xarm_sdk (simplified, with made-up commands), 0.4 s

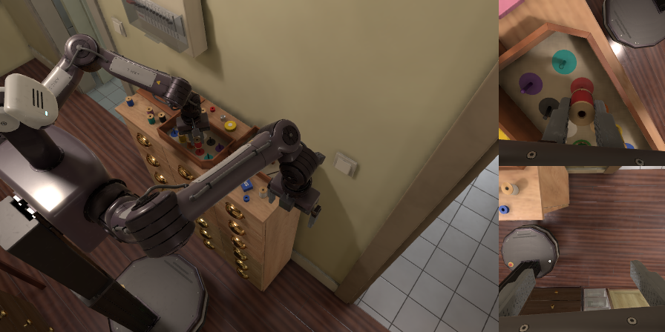R 348 -530 279, 0 0 -100, 0 -100 0, 110. L 484 -44 79, 0 0 -100, -74 67 0, 26. Base. Camera -35 -699 1087, 44 35 -83, 59 -81 -2
right.set_servo_cartesian([348.2, -529.5, 279.1, -179.9, 0.1, 0.0])
right.set_gripper_position(850)
left.set_servo_cartesian([484.0, -44.1, 79.2, -180.0, -0.1, -131.9])
left.set_gripper_position(201)
base.move(0.0, 0.0, 0.0)

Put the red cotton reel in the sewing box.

right.set_servo_cartesian([348.9, -529.1, 279.0, -179.8, 0.1, 0.0])
left.set_servo_cartesian([485.4, -43.8, 44.3, -180.0, -0.1, -131.9])
left.set_gripper_position(181)
